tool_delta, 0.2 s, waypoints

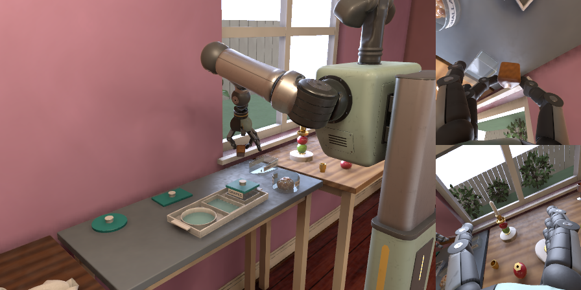R 668 357 1593, -61 7 79, 77 30 56, 126, tips 0 -75 145, 23 74 147, 0 74 147, -23 74 147. L 96 472 1479, 3 96 27, -100 2 3, 32, tips 0 27 145, 23 -79 145, 0 -23 146, -23 -77 145. Base. Camera 631, 0 30 95, 100 1 0

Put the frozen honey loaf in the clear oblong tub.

R500500500i500500500m500500500r500500500 L481474507510498524485t500492498i500499500m500510497r500500500 B500500500
